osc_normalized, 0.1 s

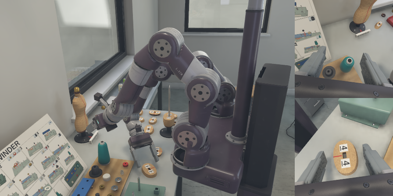R 285 92 43, -63 44 -64, 58 81 -1, 77. L 462 183 225, 74 -21 -64, -29 -96 -3, 73. Base. Camera -178 877 756, 46 -79 -41, -87 -49 -3

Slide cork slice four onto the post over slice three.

[-0.014, 0.009, -0.028, 0.000, 0.000, 0.000, -0.63, 0.000, 0.000, 0.000, 0.000, 0.000, 0.000, -0.56, 0.000, 0.000, 0.000]
